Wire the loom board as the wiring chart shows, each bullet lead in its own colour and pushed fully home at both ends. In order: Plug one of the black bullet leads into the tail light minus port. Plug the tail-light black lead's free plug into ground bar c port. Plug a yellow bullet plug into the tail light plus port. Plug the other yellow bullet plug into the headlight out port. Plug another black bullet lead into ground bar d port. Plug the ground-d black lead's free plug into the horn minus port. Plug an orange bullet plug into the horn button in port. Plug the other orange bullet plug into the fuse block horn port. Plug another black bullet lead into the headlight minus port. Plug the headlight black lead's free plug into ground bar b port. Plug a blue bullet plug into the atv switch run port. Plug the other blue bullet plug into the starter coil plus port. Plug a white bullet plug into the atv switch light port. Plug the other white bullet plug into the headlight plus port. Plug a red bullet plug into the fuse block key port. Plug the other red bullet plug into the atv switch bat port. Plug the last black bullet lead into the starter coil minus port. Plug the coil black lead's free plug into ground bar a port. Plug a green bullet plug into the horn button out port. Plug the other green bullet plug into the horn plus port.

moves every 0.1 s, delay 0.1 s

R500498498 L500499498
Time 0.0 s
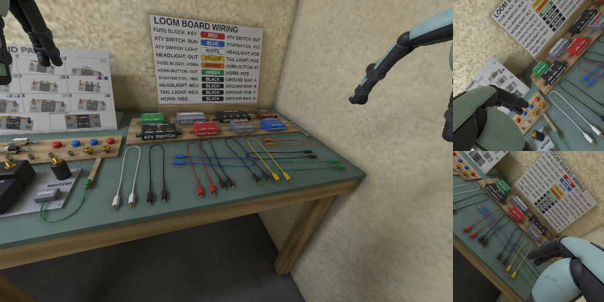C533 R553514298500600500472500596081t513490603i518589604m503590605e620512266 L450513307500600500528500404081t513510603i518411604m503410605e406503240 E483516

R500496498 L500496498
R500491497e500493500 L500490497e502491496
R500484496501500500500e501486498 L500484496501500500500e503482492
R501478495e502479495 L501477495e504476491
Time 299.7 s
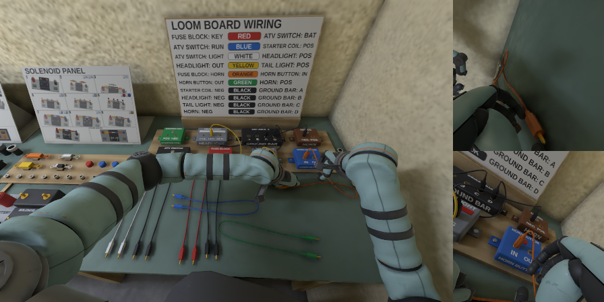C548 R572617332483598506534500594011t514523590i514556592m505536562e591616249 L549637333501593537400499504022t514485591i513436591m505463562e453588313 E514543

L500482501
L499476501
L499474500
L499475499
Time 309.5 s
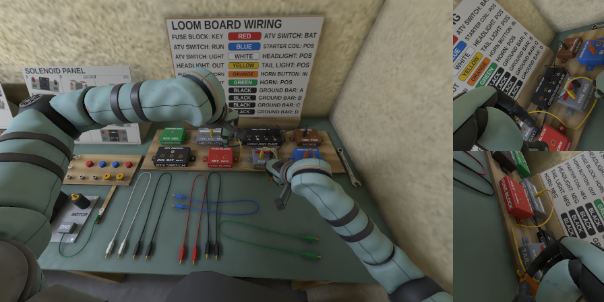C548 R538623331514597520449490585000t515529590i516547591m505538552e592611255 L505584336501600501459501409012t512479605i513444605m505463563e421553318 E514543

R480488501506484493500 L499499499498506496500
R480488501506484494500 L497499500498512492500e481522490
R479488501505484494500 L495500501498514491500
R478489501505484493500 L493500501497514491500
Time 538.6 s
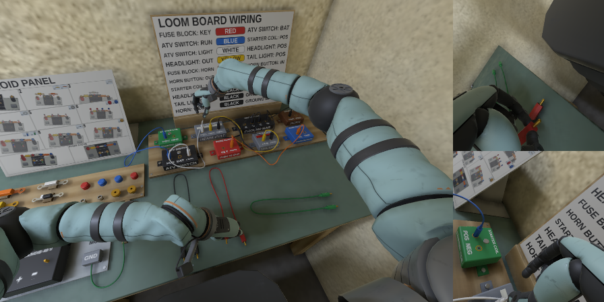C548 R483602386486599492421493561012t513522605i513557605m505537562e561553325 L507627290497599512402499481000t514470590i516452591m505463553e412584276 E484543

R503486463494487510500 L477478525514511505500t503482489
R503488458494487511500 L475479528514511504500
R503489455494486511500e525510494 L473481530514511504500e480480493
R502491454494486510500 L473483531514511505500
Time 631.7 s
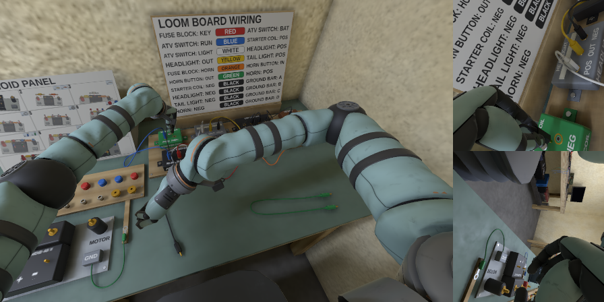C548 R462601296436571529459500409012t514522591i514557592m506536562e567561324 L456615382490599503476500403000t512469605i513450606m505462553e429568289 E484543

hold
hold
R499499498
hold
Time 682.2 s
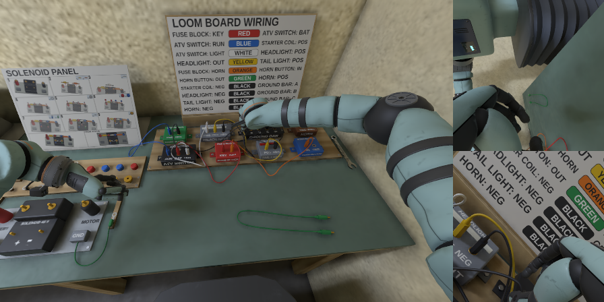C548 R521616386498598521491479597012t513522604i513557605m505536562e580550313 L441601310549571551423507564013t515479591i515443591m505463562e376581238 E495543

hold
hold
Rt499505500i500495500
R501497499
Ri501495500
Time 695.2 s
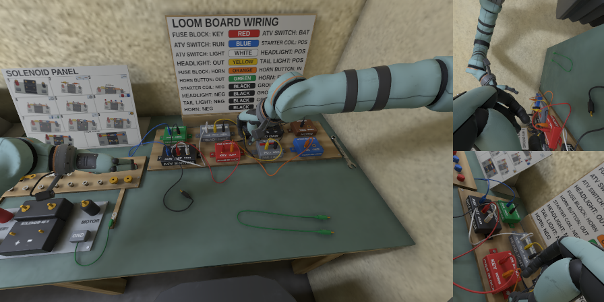C548 R519592344500600500442500582013t513522604i512557605m505536562e601529301 L443597322536579549407534513010t514477590i515444592m505463563e376579241 E495543

L504495520491485495500
L503495521491484495500
L503495520491484495500
L503495518492485495500
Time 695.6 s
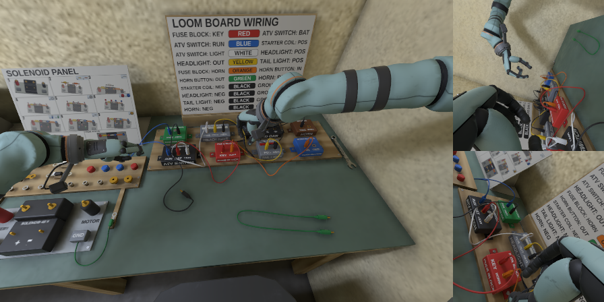C548 R519592344500600500442500582013t513522604i512557605m505536562e601529301 L444596332532583545410542486010t514477590i515444592m505463563e376577246 E495543

L503495517492485495500
L503496516491485495500
L502497515491485495500
L502497512491485495500
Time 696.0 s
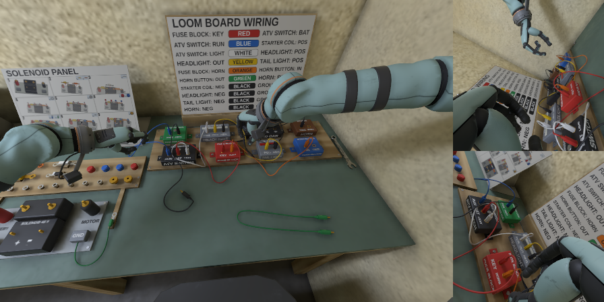C548 R519592344500600500442500582013t513522604i512557605m505536562e601529301 L445595340529587540420545461010t514477590i515444592m505463563e377573252 E495543

L502497509491485495500
L502497506491485495500
L503498503491485496500
L509503496492489502500
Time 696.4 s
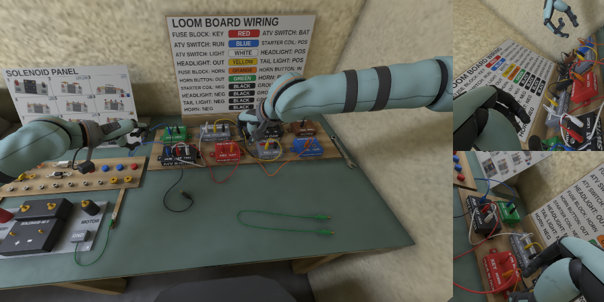C548 R519592344500600500442500582013t513522604i512557605m505536562e601529301 L445595344527590534435543438010t514477590i515444592m505463563e377568255 E495543

L515510489492493510500
L523518483492494513500
L529524479492495512500
L531527477493495511500
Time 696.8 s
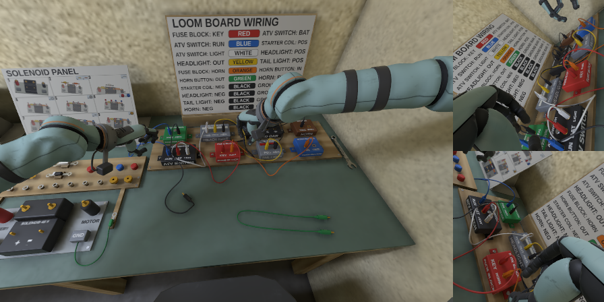C548 R519592344500600500442500582013t513522604i512557605m505536562e601529301 L451600340513596526440528425010t514477590i515444592m505463563e379568260 E495543

L531529477494496511500
L530531478493496511500
L527533480493496510500
L520533484495496508500
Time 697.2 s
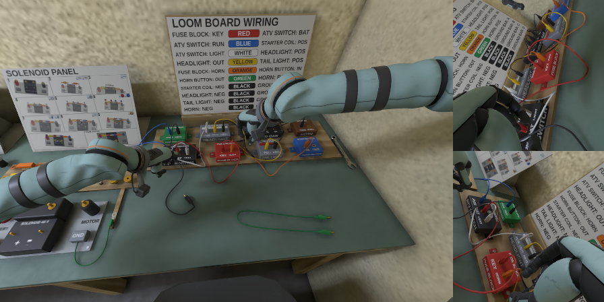C548 R519592344500600500442500582013t513522604i512557605m505536562e601529301 L463614331495599516443510419010t514477590i515444592m505463563e387576269 E495543

L513529489496497506500
L506517494
L502505497499500501500
hold
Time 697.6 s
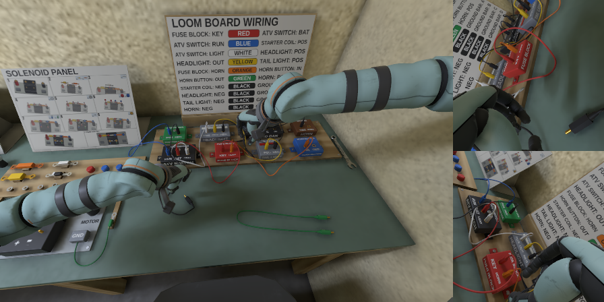C548 R519592344500600500442500582013t513522604i512557605m505536562e601529301 L469626326486599510446500416010t514477590i515444592m505463563e394584273 E495543

L500498499
hold
hold
R499499499 L499499499
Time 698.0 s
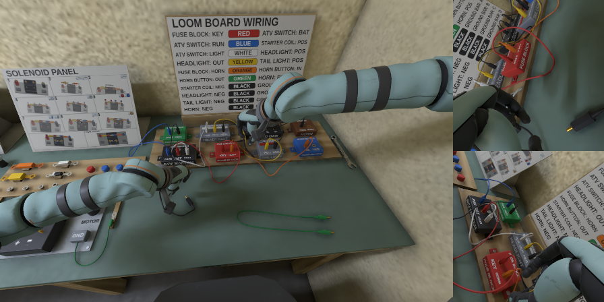C548 R519592344500600500442500582013t513522604i512557605m505536562e601529301 L469626326486599509446500416010t514477590i515444592m505463563e394584273 E495543

hold
R499499498 L499498499
hold
R500498499
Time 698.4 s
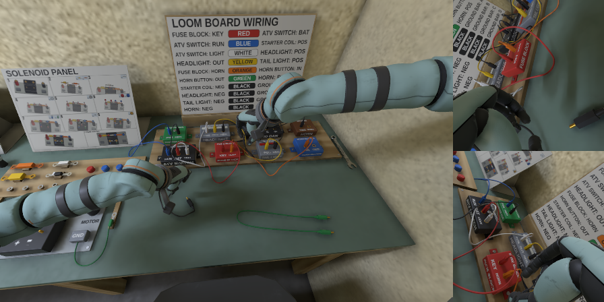C548 R519592344500600500442500582013t513522604i512557605m505536562e601529301 L469626326486599509446500416010t514477590i515444592m505463563e394584273 E495543

hold
hold
hold
hold
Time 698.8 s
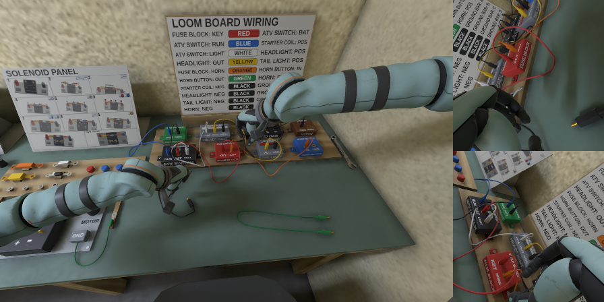C548 R519592344500600500442500582013t513522604i512557605m505536562e601529301 L469626326486599509446500416010t514477590i515444592m505463563e394584273 E495543

L502499497499506498500
L504499494497511496500
L506500491496513496500
L509500489495513496500
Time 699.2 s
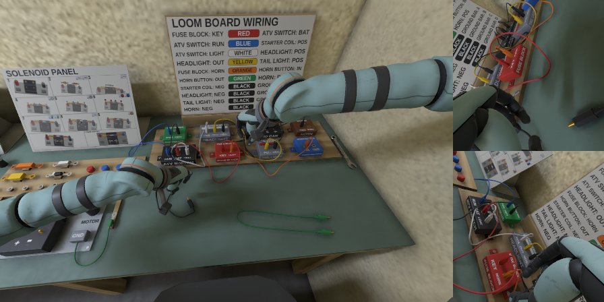C548 R519592344500600500442500582013t513522604i512557605m505536562e601529301 L470626325489599508439500421010t514477590i515444592m505463563e392583272 E495543

L511500488495513495500
L510500489496513495500
L508500491496513496500
L506500493496512496500
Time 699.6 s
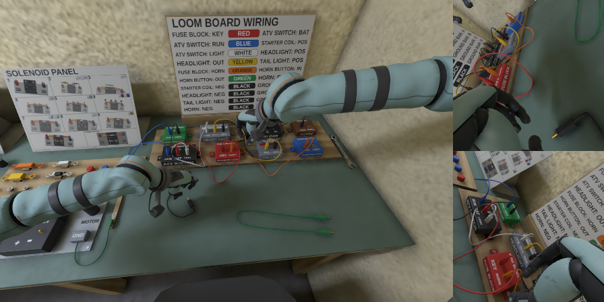C548 R519592344500600500442500582013t513522604i512557605m505536562e601529301 L474627320497600503424499435010t514477590i515444592m505463563e391582272 E495543

L503499496497507497500
hold
hold
L501510497501502500500
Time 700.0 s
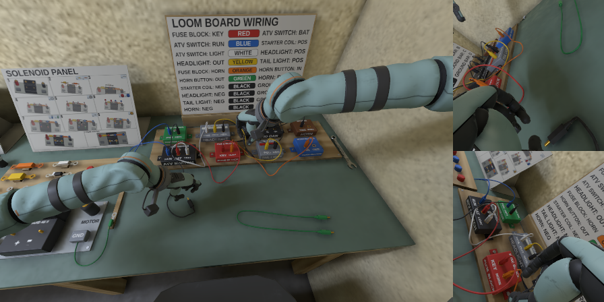C548 R519592344500600500442500582013t513522604i512557605m505536562e601529301 L476627318501600499417500444010t514477590i515444592m505463563e391580272 E495543

L501521495502503501500
L500521495
L500516497
L500512498500500500500
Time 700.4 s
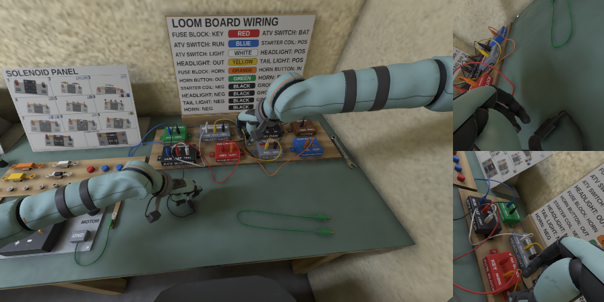C548 R519592344500600500442500582013t513522604i512557605m505536562e601529301 L476634317500600500416500446010t514477590i515444592m505463563e392585270 E495543

L501507498
L501503499
hold
hold
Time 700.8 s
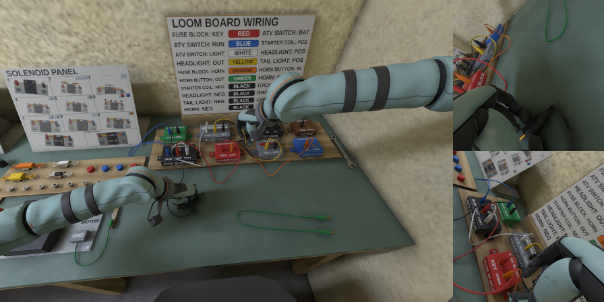C548 R519592344500600500442500582013t513522604i512557605m505536562e601529301 L476638317500600500416500446010t514477590i515445591m505463563e392587269 E495543

Lt500498501i500502501
L499500498t500496501i500504501
Lt500496500
Lt500496500i500505500
Li500505500
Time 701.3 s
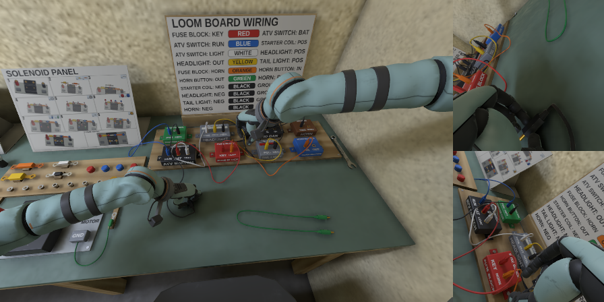C548 R519592344500600500442500582013t513522604i512557605m505536562e601529302 L476638317500600500416500446005t514474591i515448591m505463563e392587269 E495543

L499500499
Lt500501499i500501499
Lt501497498i501503498m500500498
Lt501494496i501506496m500500497
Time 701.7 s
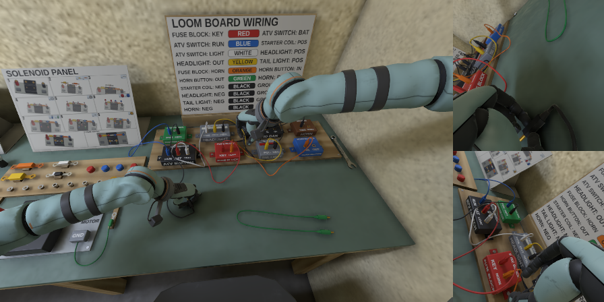C548 R519592344500600500442500582013t513522604i512557605m505536562e600529302 L476638317500600500416500446004t514473590i515450591m505463563e392587269 E495543

Li501506497
Lt501493497i501507498m500500497
Lm500500497
hold
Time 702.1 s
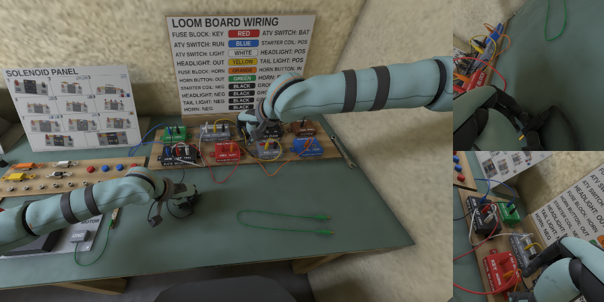C548 R519592344500600500442500582013t513522604i512557605m505536562e601529301 L476639317500600500416500446002t515472589i516452590m505463559e392587269 E495543

Lt501492497i501507498m500500497
hold
L500499499
Li501507497m500500498
hold
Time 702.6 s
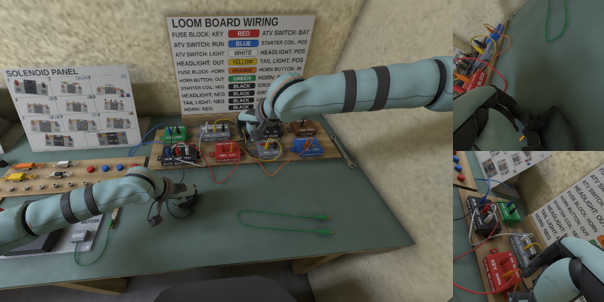C548 R519592344500600500442500582013t513522604i512557605m505536562e601529301 L476638317500600500416500446002t515472590i515453591m506463555e392587269 E495543

hold
Lt501491496m500499498
L500499499
L500497499
L500493499
L500490499
L501489499
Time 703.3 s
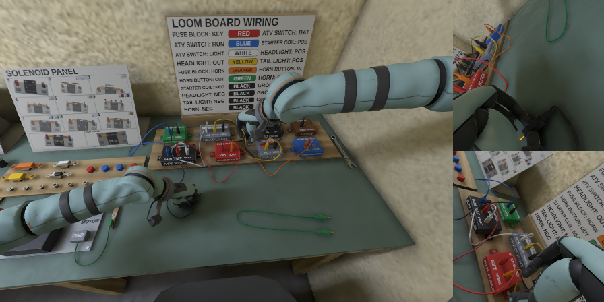C548 R519592344500600500442500582013t513522604i512557605m505536562e601529301 L476637317500600500416500446002t515472590i515453591m506462553e392586269 E495543

L501492499
L500496499
hold
hold
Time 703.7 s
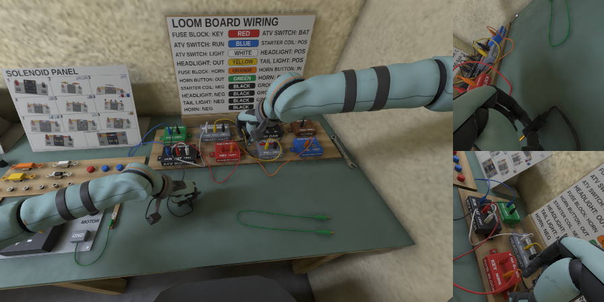C548 R519592344500600500442500582013t513522604i512557605m505536562e601529301 L476635317500600500416500446002t515472590i515453591m506462553e392585270 E495543

L499488501497497497500t502490495i502509495
L497478502494493493500t502484491i503514491m500500501
L495475503493491491500t503481489i504516489
R499499498500500501500 L493475504492490490500i503517489
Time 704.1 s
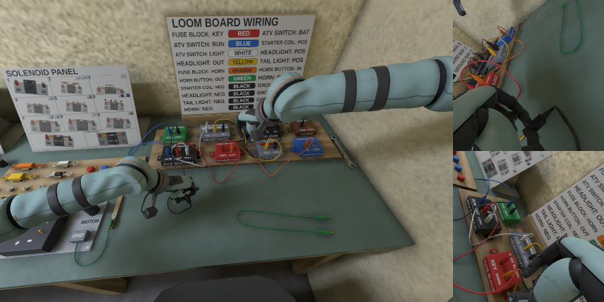C548 R519592344500600500442500582013t513522604i512557605m505536562e601529301 L475629317507600495420502440001t515471590i516453591m505462553e390582270 E495543

R495499495504500507500 L492477505492490489500t503481489m500500499
R489498490507499513500 L491478507492489489500
R479498484508499515500 L490479508491489489500
R470498479509499515500 L490481508491490489500
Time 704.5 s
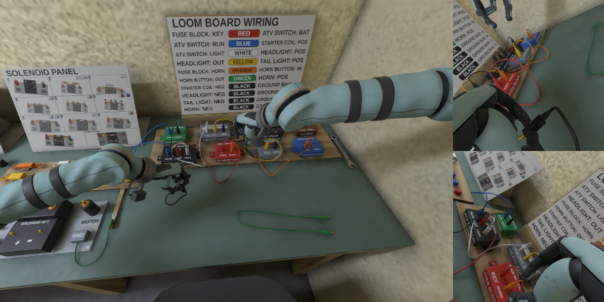C548 R515592341487599507443487581013t513522604i512557605m505536562e603532301 L472619320525596485431506428000t514471590i516453591m506462553e386577267 E495543

R462499475509499515500 L489483508492490490500
R458499474508499515500e484533514 L489485507492490490500
R456500474508498515500e477538515 L490487507492490489500
R455501475508498515500e472544514 L490489506492490490500
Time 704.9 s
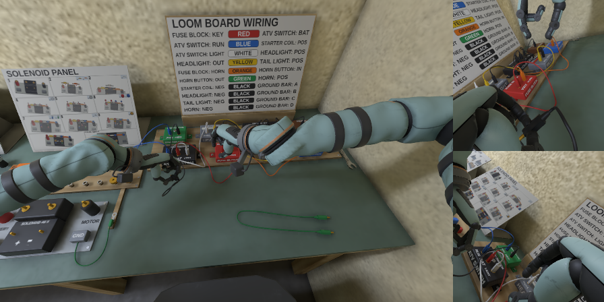C548 R497592332466592519447465577013t513522604i512557605m505536562e599544305 L468612324542588478444506417000t514471590i516453591m506462552e383574264 E495543

R456504476508499516500e468549511 L492492505492489490500
R459505479509499516500e467551505 L494494505492489490500
R463510485508499513500e470548500 L495498502492490489500
R470512491506500510500e474537497 L497499501492491490500
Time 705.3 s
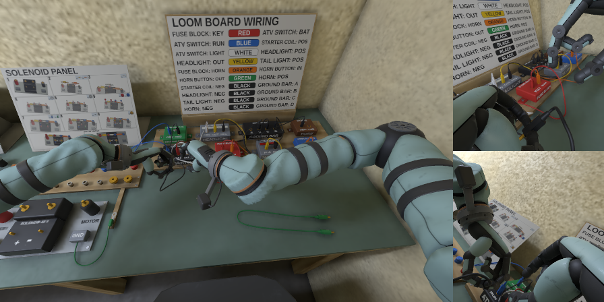C548 R477593323446579528456445570013t513522604i513557605m505536562e586564310 L465609326559577476459503409000t514471590i516453591m506462552e381573261 E495543

R483508495503500506500e485521497 L499500500495494494500
hold
R501499499
hold
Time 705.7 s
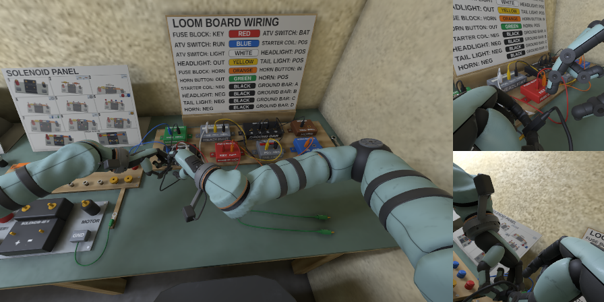C548 R471596321441574531460439568013t513522604i513557605m505536562e579574309 L464609327567570476466500406000t514471590i516453591m506462552e380575259 E495543

hold
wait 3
L502498498
hold
hold
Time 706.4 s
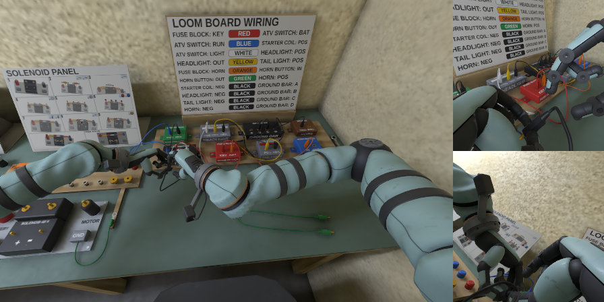C548 R471597321441574531460439568013t513522604i513557605m505536562e579574309 L464609326567571476466500406000t514471590i516453591m506462552e380575259 E495543

hold
R500503501498506502500
R498508502496511503500
R495511503497509502500
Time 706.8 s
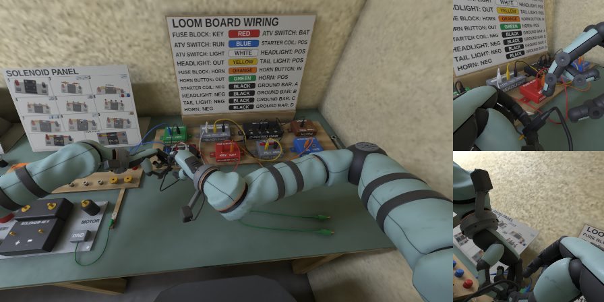C548 R470598322441574533465440572013t513522604i512557605m505536562e578577308 L465609326566571476466500406000t514471590i516453591m506462552e380575259 E495543

R494511504499505501500
R495510504
R496507503e495500501
R498503501
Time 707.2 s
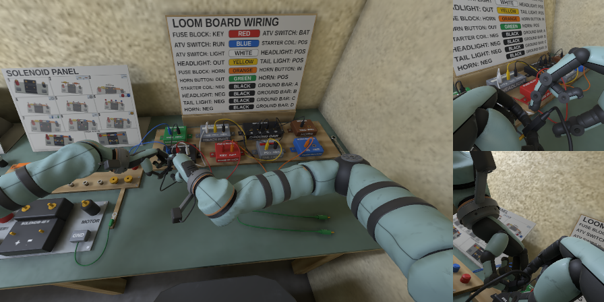C548 R468603324443574535470441575013t513522604i513557605m505536562e573584306 L465609326566571476466500406000t514471590i516453591m506462552e380575259 E495543

hold
hold
L501499499
hold
R502498499
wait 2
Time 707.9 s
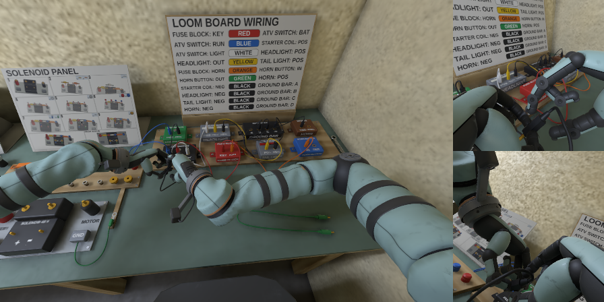C548 R467604324442574536470441575013t513522604i513557605m505536562e572583307 L465609326566571476466500406000t514471590i516453591m506462552e380575259 E495543

hold
R499499500t500504500i500496500 L501498499
R498500500
R499499500
Rt500503500i501496500
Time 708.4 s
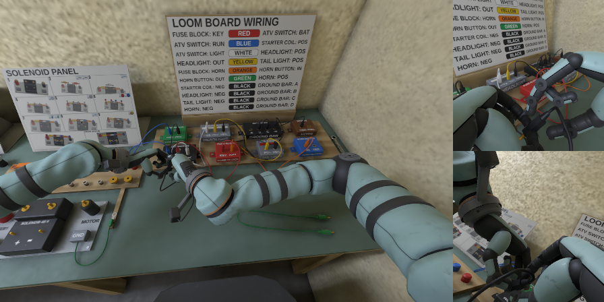C548 R466604325442574536470441575009t513524604i513555605m505536562e572583307 L465609326566571476466500406000t514471590i516453591m506462552e380575259 E495543

Rt500503500
Rt500503500i501496500
Rt500503500i500496500
Rt500504500i500496500
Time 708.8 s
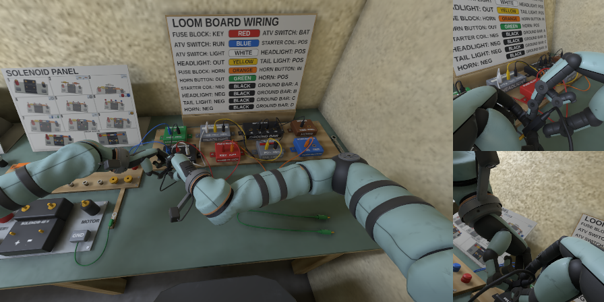C548 R466604325442574536470441575004t513527604i513551605m505536562e572583307 L465609326566571476466500406000t514471590i516453591m506462552e380575259 E495543

Ri500501500
Rt500502499i500497499
Rt500506498i501492497m500500498
Rt501510496i502487495m500500497
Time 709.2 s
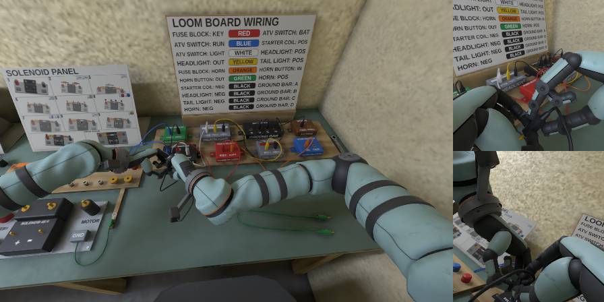C548 R466604325442574535470441575002t513529605i513551605m505537562e572583307 L465609326566571476466500406000t514471590i516453591m506462552e380575259 E495543

hold
Rt501511496m500500497
Rm500500497 Lt503485492i503513491
Lt501495498i501505498
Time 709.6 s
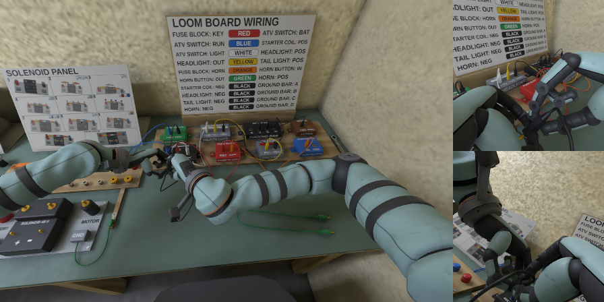C548 R466604325442574536470441575000t513530604i513549605m505537559e572583307 L465609326566571476466500406000t514471590i516453591m506462552e380575259 E495543

Rm500500497 Lt500501500i500499500
Lt500501500
Lt500501499i500498500
Rm500500498 Lt500502499i500498500
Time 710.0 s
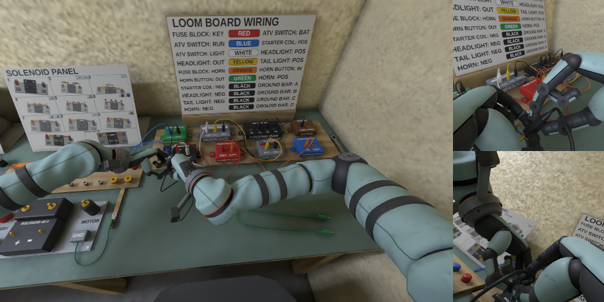C548 R466604325442574535470441575000t513530604i513549605m506537556e572583307 L465609326566571476466500406004t514473591i516452591m506462552e380575259 E495543

Lt500505500i499493500m500500502
Lt500507500i499492500m500501505
Rm500501498 Lt500504500m500502506
Lt500501500i499497500m500501506
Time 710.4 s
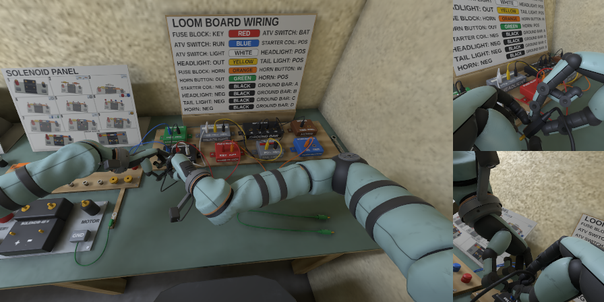C548 R466604325442574535470441575000t513530604i513549605m506537554e572583307 L465609326566571476466500406012t514479590i515445591m506463555e380575259 E495543

Lm500500505
Lt500499500
Lm500500503
hold
R502497499499500500500 L500498499m500500501
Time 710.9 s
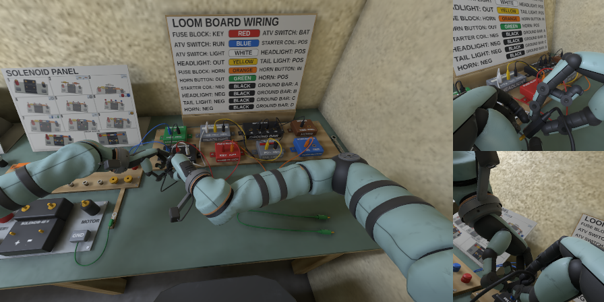C548 R466604325442574536470441575001t513530604i513549605m506538553e572583307 L465609326566571476466500406012t514478590i514443591m506464561e380575259 E495543

R507490502498500498500 L494497501
R514483507497501494500 L486496503
R524482518495502490500e517466510 L476492503
R531482528494502487500e523455510 L468488502
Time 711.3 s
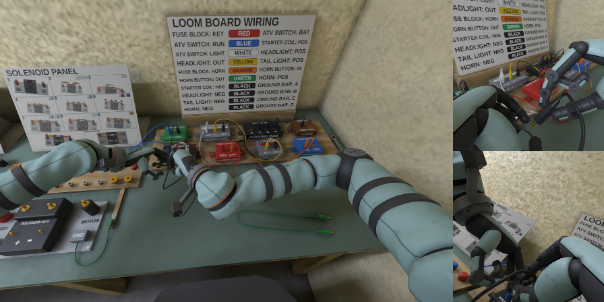C548 R469600326446577534468444577001t513530604i513549605m506538553e574579308 L461609327566571475465500406012t514478590i514443591m506464562e379574258 E495543

R535485534493502487500e525455506 L463484498
R536489537493502488500e524459502 L460480494
R535492538494502489500 L460477490
R535495539495502489500 L464478488
